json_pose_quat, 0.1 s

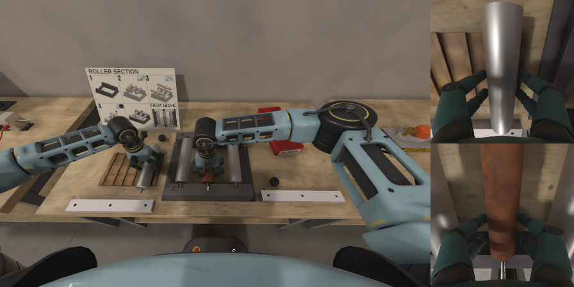R 384 26 71, 0 0 -100, -1 -100 0, 44, tips 18 -29 131, 19 31 131, -19 31 131, -19 -30 131. L 427 285 38, 0 0 -100, -1 -100 0, 44, tips 19 30 131, 19 -31 131, -19 -31 131, -19 30 131. Base. Head 0 53. Camera 128 1 585, 61 0 -80, 0 -100 0
{"right": {"position": [0.384, 0.026, 0.071], "rotation": [0.001, -1.000, 0.003, 0.002], "gripper": 0.044, "thumb": [0.018, -0.029, 0.131], "index": [0.019, 0.031, 0.131], "middle": [-0.019, 0.031, 0.131], "ring": [-0.019, -0.030, 0.131]}, "left": {"position": [0.427, 0.285, 0.038], "rotation": [0.000, -1.000, 0.006, 0.002], "gripper": 0.044, "thumb": [0.019, 0.030, 0.131], "index": [0.019, -0.031, 0.131], "middle": [-0.019, -0.031, 0.131], "ring": [-0.019, 0.030, 0.131]}, "base": [0.000, 0.000, 0.000], "head": [-0.001, 0.918]}

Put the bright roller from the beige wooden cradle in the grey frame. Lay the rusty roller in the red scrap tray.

{"right": {"gripper": 0.026, "thumb": [0.018, -0.004, 0.121], "index": [0.019, -0.008, 0.114], "middle": [-0.019, -0.008, 0.114], "ring": [-0.019, 0.007, 0.114]}, "left": {"position": [0.427, 0.285, 0.037], "gripper": 0.027, "thumb": [0.019, 0.004, 0.121], "index": [0.019, 0.008, 0.114], "middle": [-0.019, 0.009, 0.114], "ring": [-0.019, -0.008, 0.114]}}
